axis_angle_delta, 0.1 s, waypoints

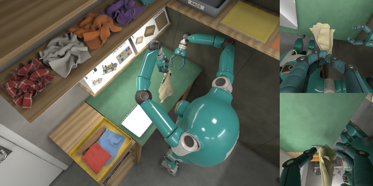R 404 -336 198, -15 62 -77, -97 -23 0, 49, tips 0 -34 146, 12 33 147, -12 32 147. L 383 -131 385, -32 -26 -91, 19 -96 21, 0, tips 0 6 143, 12 -6 145, -12 -6 145. Base. Camera 41 615 1422, 30 -41 -86, -79 -62 1

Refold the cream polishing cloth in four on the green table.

right position: -0.1 0.9 0.8; rotation: 0.90 0.08 0.42 1.7; gripper: 4.9; thumb: 0.0 0.0 0.0; index: 0.0 0.0 0.0; middle: 0.0 0.0 0.0
left position: -0.3 0.3 -0.1; rotation: 0.04 -0.02 -1.00 6.0; thumb: 0.0 -1.3 -0.7; index: 0.0 1.1 -0.5; middle: 0.0 1.0 -0.5
base: 0.0 0.0 0.0
